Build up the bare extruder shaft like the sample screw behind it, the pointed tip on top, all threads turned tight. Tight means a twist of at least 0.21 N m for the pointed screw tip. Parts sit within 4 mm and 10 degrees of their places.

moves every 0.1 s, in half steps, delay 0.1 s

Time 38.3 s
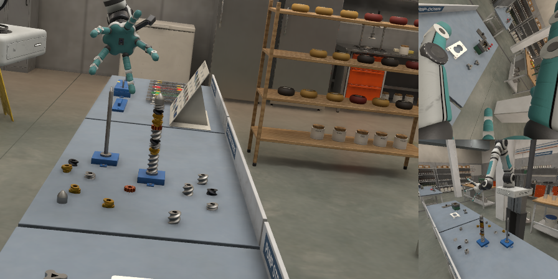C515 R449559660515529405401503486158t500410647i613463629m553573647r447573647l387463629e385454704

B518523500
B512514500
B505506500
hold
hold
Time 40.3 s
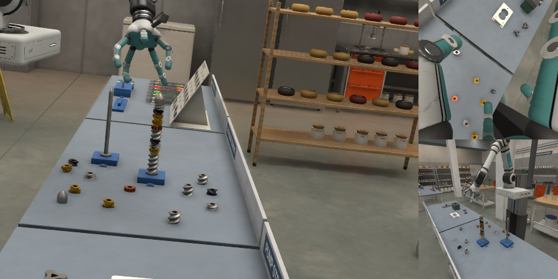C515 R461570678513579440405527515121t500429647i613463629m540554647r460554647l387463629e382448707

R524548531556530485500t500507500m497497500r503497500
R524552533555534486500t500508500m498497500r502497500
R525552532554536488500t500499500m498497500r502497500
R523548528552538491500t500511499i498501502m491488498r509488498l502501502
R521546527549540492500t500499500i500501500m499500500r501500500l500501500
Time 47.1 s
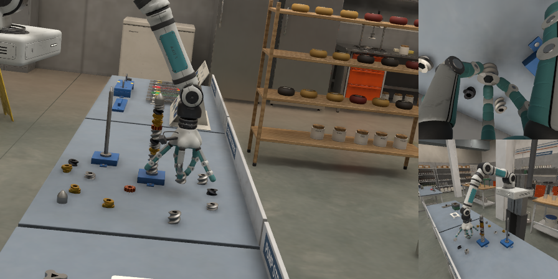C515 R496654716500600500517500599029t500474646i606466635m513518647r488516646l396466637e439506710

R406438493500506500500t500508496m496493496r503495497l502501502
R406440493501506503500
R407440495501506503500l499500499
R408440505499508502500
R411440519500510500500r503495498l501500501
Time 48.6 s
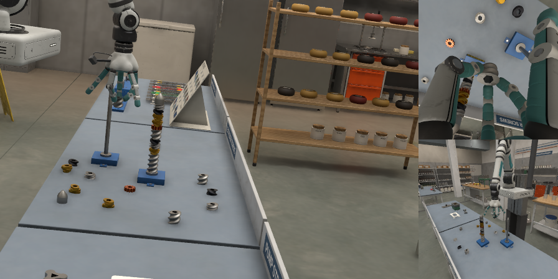C515 R438605745500600499546500589029t500475646i600468640m512518646r488516646l409470644e393454722

R470442592502516501500
R471444590500514500500
R473448580500512500500
R479456567502512501500
R486468547502510501500
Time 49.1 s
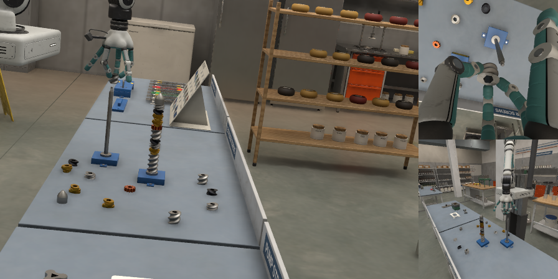C515 R429590771500600499559501581029t500475646i600468640m512518646r488516646l410471645e380450726

R491480530
R495488513502502501500
hold
hold
hold
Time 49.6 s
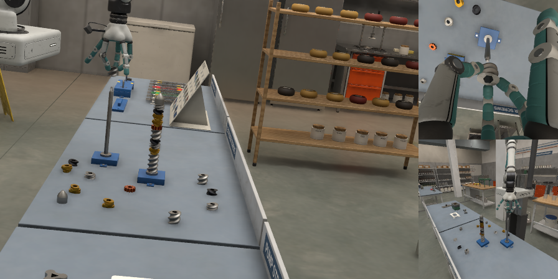C515 R428586776500600500562500578029t500475646i600468640m512518646r488516646l410471645e378449726

hold
hold
hold
R501498498
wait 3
R498510496
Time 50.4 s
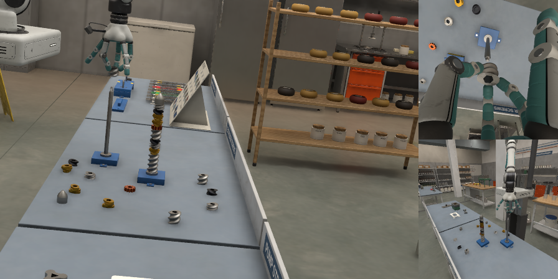C515 R428586776500600500562500578029t500475646i600468640m512518646r488516646l410471645e378450727

R498526496500502500500
R498540496500504500500m497492497r502495498l501500500
R499548497501504498500
R500544496
R498536496500502500500
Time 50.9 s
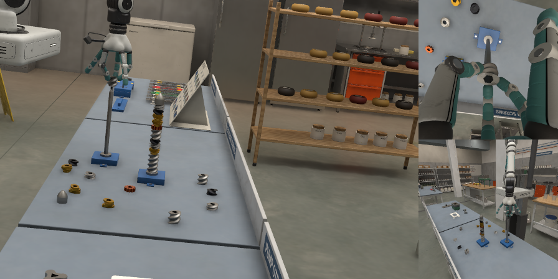C515 R428594776500600500564500577029t500475646i600468640m513518646r488516646l411471645e383452731

R498532496
R499530497
R499524497
R499516497502500501500
R499508495512500507500
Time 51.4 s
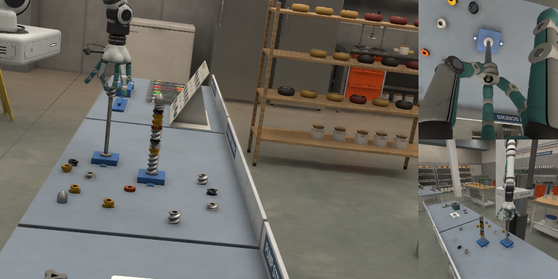C515 R428604776500600500564500576029t500474646i600468640m513517647r488516646l411471645e388456736

R500502493524500514500m496492496
R502498492531500519500
R501498494531500519500
R501500494531498519500
R501500494531498519500
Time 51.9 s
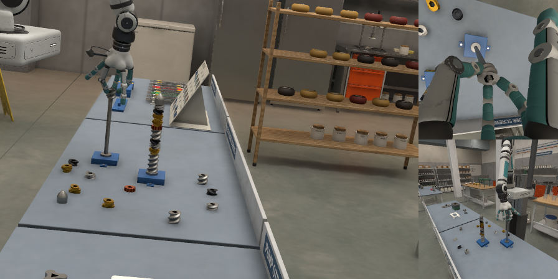C515 R428605775487597520565493576029t500475646i600468640m513517647r488515646l411471645e393457731

R501500494531500519500t500507497m495492495
R501502494530500516500
R500514496518500509500
R498528499t500508497m496497498r504495497
R498548499502500501500
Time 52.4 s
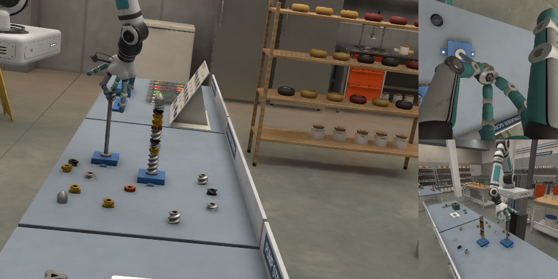C515 R429608775473586542566485573026t500475646i600468640m512514645r487515647l411471645e403462727

R498564499
R498572499
R498572499
R498572499
R498572499
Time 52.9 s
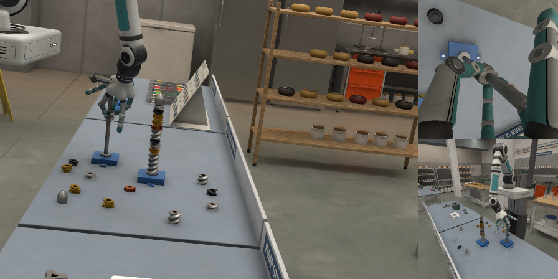C515 R429626775472586543566485573026t500475646i600468640m511514645r487515646l411471645e415474733

R498572499
R498572499
R498572499m498498499r504494497
R498570499
R498562499
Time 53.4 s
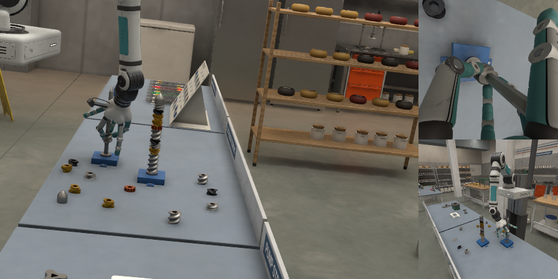C515 R429646775473586543566485573026t500475646i600468640m511514645r487515646l411471645e425491738

R498550499
R498532499
R498518499
hold
R498508499498500499500r504495497
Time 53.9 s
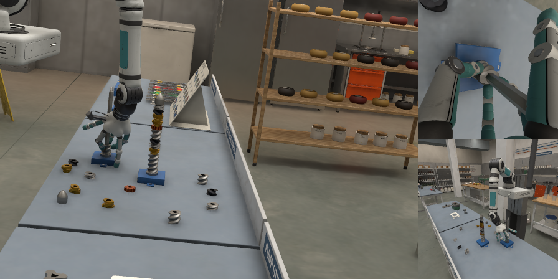C515 R429656775473586544567484573026t500475646i600468640m513514645r489515646l411471645e429502739

R497508501
hold
Rt500506497m496498499r502496498
Rt500502499m499499500r501499499
R497506498t500499500m500501500r500501500
Rr499501500
R497502498
R499492495m500502501r499501500
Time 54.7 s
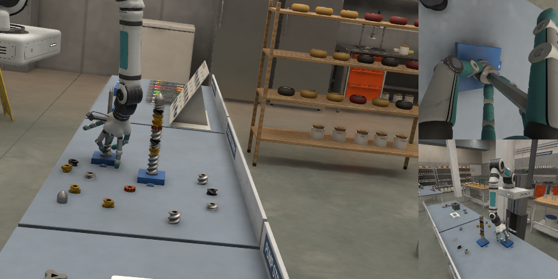C515 R429656775473586543567484573029t500473646i600468640m515514644r489516646l411471645e429502739

R502480489499500497500t500498500m501504501r498502500
R505458484t500494499i504499497m504508501r495507500l493498497
R507438481501500498500t500492500i506498495m505509502r493510501l487496492
R507420481501500498500t500496501i505498496m504508502l487496492
R506406483501500498500t500499501i510497492m502505501l487496491
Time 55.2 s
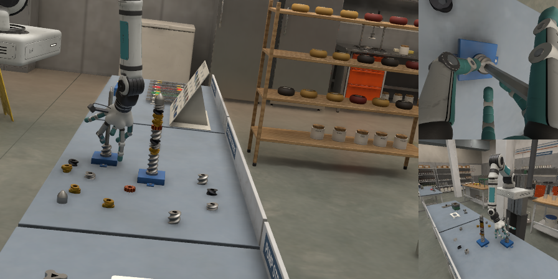C515 R431646772475586544567483573045t500466646i601467639m518522646r483523646l403468641e427494736

R504396486501500498500t500501500i510497492r498502500l490497493
R503394490501500498500i507498494m500502500l492497494
R503394490i504499496l494498495
R505396491501502498500i504499496l496499496
R512400491499506495500
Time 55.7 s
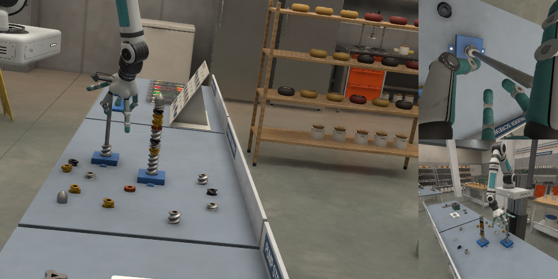C515 R433618769477587544567481572050t500467646i609465633m519526646r481527647l389464631e414471727

R523406493495510492500i502499498
R539414498492518486500i502499498
R553422501489524479500
R566428502485530475500i504499496
R575436503483536471500
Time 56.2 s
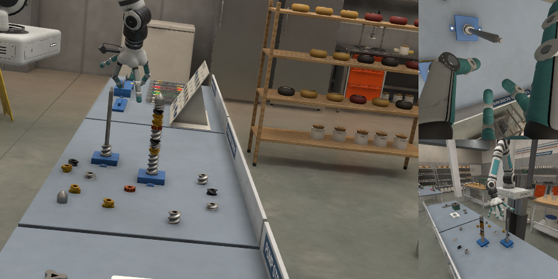C515 R444595768496591540575476562050t500467646i609465633m519527646r481527647l388464629e395455720

R571446503486536473500
R562454502488532477500i502499498
R561464499491528476500
R564480494496530476500
R566496491501530479500i504499496
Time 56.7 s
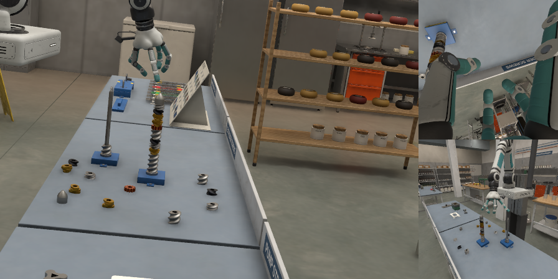C515 R464582769528592526583463542050t500467646i609465633m519527646r481527647l388464629e385450719

R570518484507530481500
R574538477512530479500
R573556472516528481500
R572566466515528486500
R568572464515528495500
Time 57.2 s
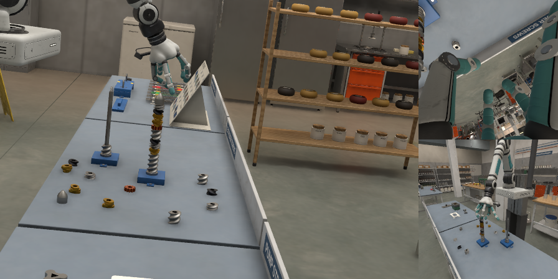C515 R482589765548585523584448517050t500467646i610465632m519527646r481527647l388464629e396456723

R563576465512530503500
R553582466509532517500
R545584468507534527500
R537576473505532531500
R529568475501528529500
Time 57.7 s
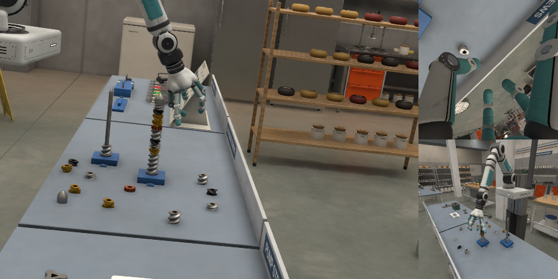C515 R500613757544588516590458484050t500467646i610465632m519527646r481527647l388464629e416472726

R527564474500528528500
R533574473499534532500
R537584473497538536500
R536588475496536535500
R532584477495532532500
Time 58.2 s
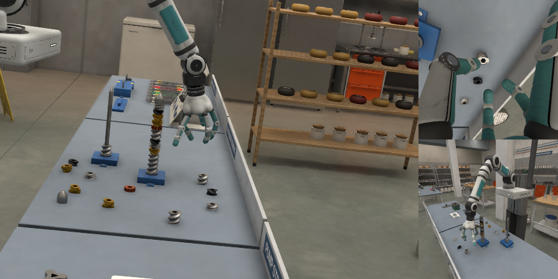C515 R508632751521598506590483459050t500467646i610465632m519527646r481527647l388464629e431494727

R526574480496526526500
R518562485497520517500
R511542490498512508500
R505526496498506503500
R501510498500502500500
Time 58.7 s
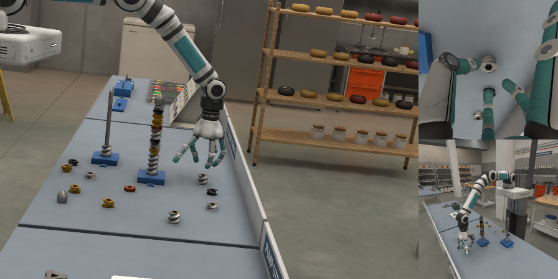C515 R514652746500600500580500440050t500467646i610465632m519527646r481527647l388464629e439521726

hold
hold
hold
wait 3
R496496500
hold
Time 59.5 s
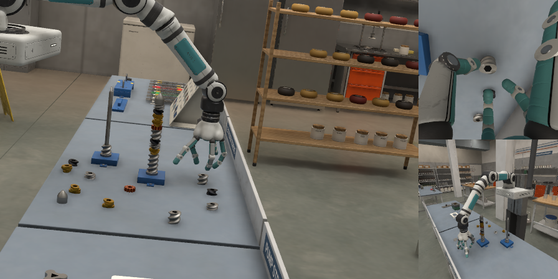C515 R514653746500600500580500440050t500467646i610465632m519527646r481527647l388464629e440523726

hold
hold
R499510497500502500500t500501500i503499497m500499500
R498524496500504500500t500504499i502499498m498497499r502497499l501500501
R497538493500506500500t500501500i503499497m500499500r501499500l499500500
R500544496t500501500m499499500r501499500l500500501
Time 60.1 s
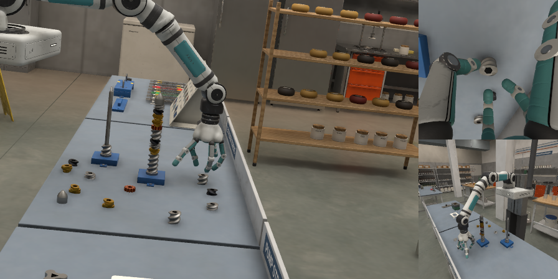C515 R514656746500600500579500439048t500468646i610465632m519526646r481526646l388464629e440526726

R498542496500502500500t500504499i501499499m498497499r502497499l503501503
R497528498t500502500i503499497m499498500r501498500l501500500
R498512499t500504501m498497501r502497501
R498504499t500503501m498498501r502497501l498499498
Rt500504500m497497500r503496500
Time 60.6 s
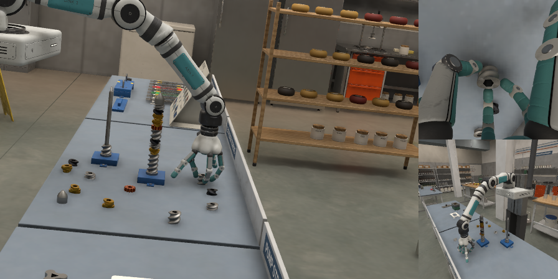C515 R514665746500600499578500437041t500472646i610464632m517523646r483523646l389464630e440535726

R498498499t500505500m497496500r504495500
Rt500505500m497496500r503496500
Rt500499500m497496500r503496500
Rt500503498m499498498r502498498
Rt500507497i501500499m497496497r503496497l503501503
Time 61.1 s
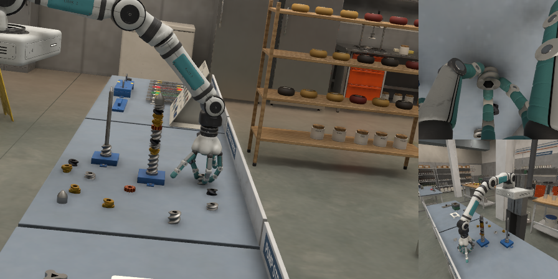C515 R514665746500600500578500437032t500476647i610464632m514520648r486519648l387463629e440536726

Rt500511495i497501502m496495496r505495496l506502505
R497494498i495502504m495494497r505494497l506502505
R497484498i494502504l506502505
R496472500i497501502l506502505
R488454500500494500500t500508496i499500501m495493496r505493496l506502505
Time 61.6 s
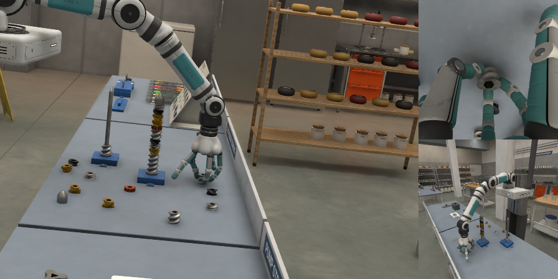C515 R514665746500600500578500437031t500477646i601467639m514520647r486519647l393465634e440534726

R482434503500490500500l506502504
R472414504500484500500l506502504
R462404505500478500500l506502504
R456398506502472501500r505494497l507502504
R454398507502470501500
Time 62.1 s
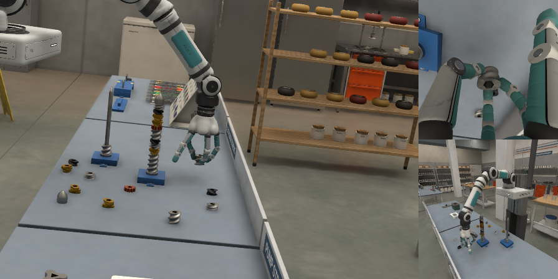C515 R509646747501600500585499447030t500477646i600468640m514519646r486518646l402468641e437512727

R451396508499470502500
R451396508499470502500l503501501
R453398509499470502500
R451398508499470502500l503501501
R451398508499470502500
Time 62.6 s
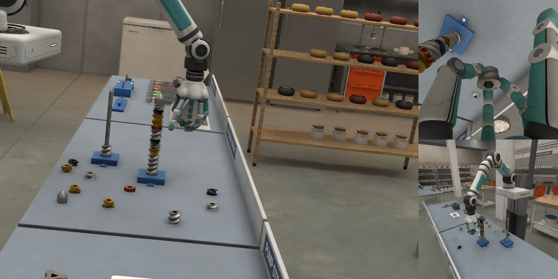C515 R496619749501600500596499473030t500477646i600468640m514519646r486518647l409470644e426485726

R451400508502470501500
R446408512501470503500
R439420517499470502500
R427440524499470502500
R417456529500470500500
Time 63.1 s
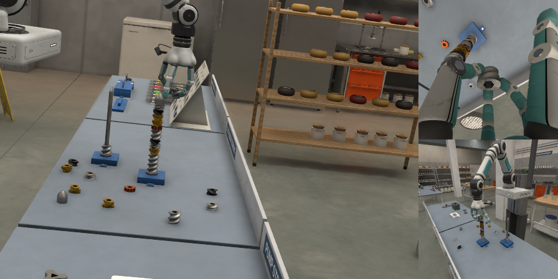C515 R484596752500600500600500498030t500477646i600468640m514519646r486518647l411471645e409465724

R407472538500468500500
R401484541500468500500
R398490541501470503500
R398492541501470503500
R398494541502472501500
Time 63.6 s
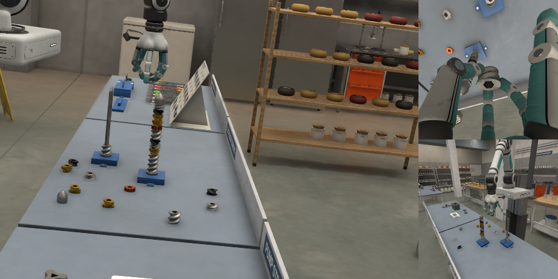C515 R457587763501600500595500530030t500477646i600468640m514519646r486518647l411471645e392455725

R400496542500474500500
R409500539499478502500
R425502532501482503500
R445502521502486501500
R465500512502492501500
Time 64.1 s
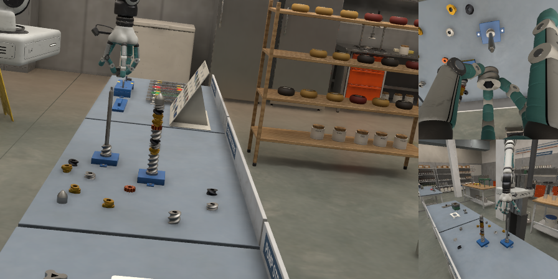C515 R432587774500600499586500551030t500477646i600468640m514519646r486518647l411471645e381450727

R483498506
hold
R499498497500500500500t500508497r506494496
hold
hold
